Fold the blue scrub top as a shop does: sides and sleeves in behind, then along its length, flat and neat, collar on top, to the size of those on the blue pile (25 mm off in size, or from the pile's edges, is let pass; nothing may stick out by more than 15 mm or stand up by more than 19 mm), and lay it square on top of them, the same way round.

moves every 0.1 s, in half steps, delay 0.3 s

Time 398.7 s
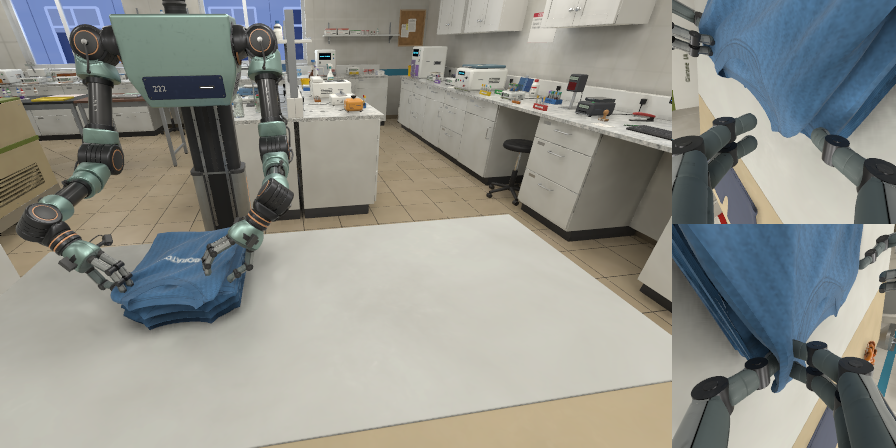C529 R367628409572567482565426484001t500491644i512509645m488509646e318575498 L426623416440572465562569536050t500534646i512467647m488467647e449575515

L498508502
L498506502
L498504502
L498502502
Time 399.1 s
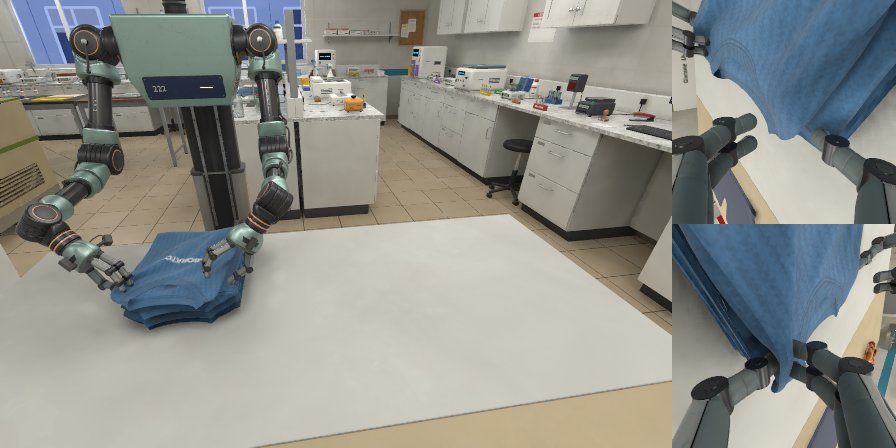C529 R367628409572567482565426484001t500491644i512509645m488509646e318575498 L426626416440572465563569536050t500534646i512467647m488467647e448575515

L496500501
L496498501
L494498501
L492498500
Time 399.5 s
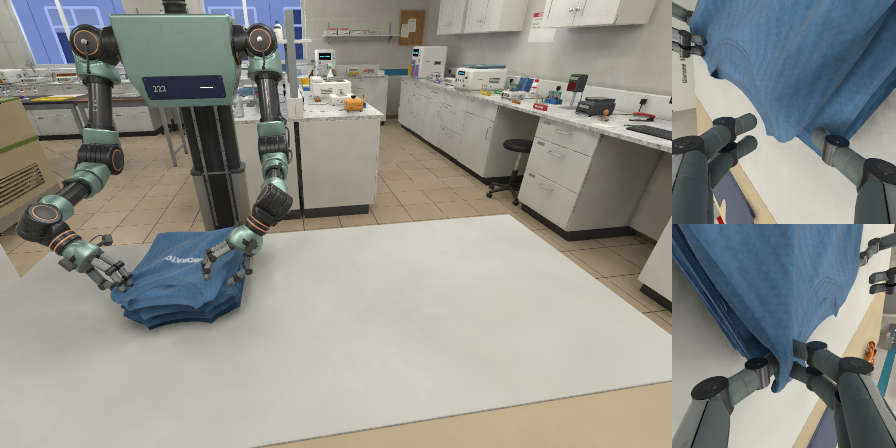C529 R367628409572567482565426484001t500491644i512509645m488509646e318575498 L425627416440572465563569536050t500534646i512467647m488467647e448575514

L491498502
L491498502
L491498502
L490498500
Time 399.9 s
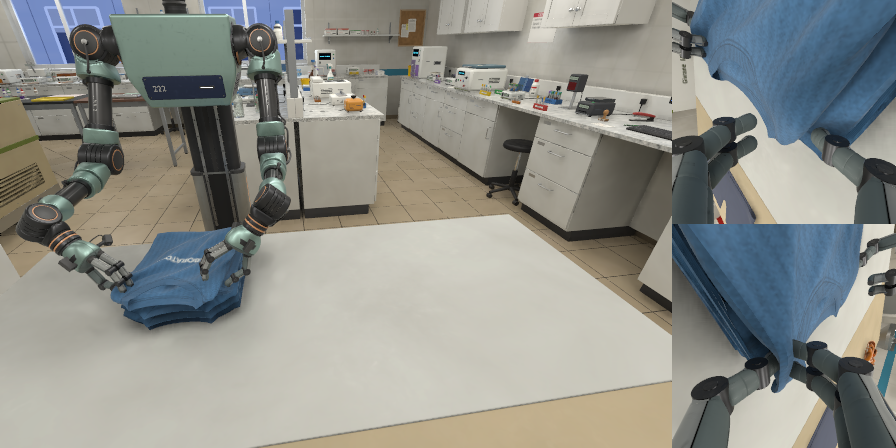C529 R367628409572567482565426484001t500491644i512509645m488509646e318575498 L424627416440572465563569536050t500534646i512467647m488467647e447575514

L490498500
L490498500
L490498500
L490498500
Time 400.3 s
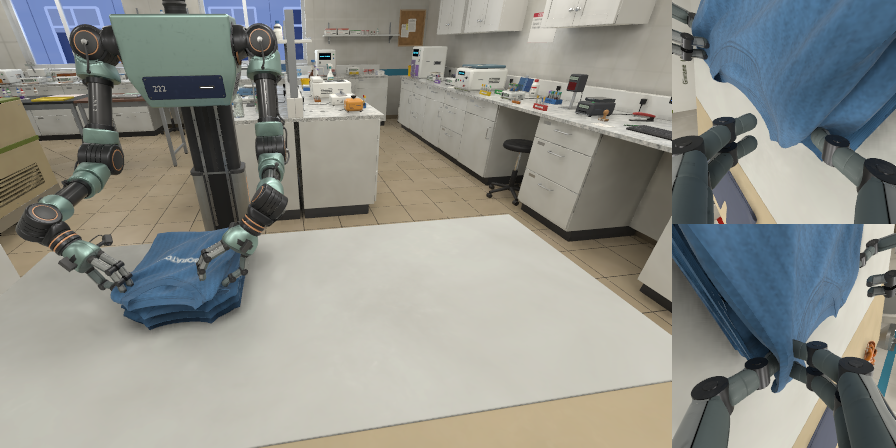C529 R367628409572567482565426484001t500491644i512509645m488509646e318575498 L422627415440572465563569536050t500534646i512467647m488467647e446575514

L492498500
L492498500
L494498501
L494498501
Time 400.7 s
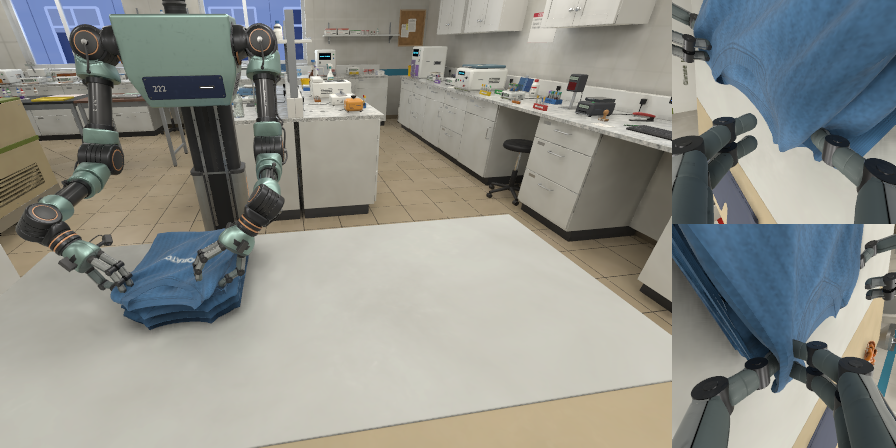C529 R367628409572567482565426484001t500491644i512509645m488509646e318575498 L420627415440572465563569536050t500534646i512467647m488467647e444575514

hold
hold
hold
hold
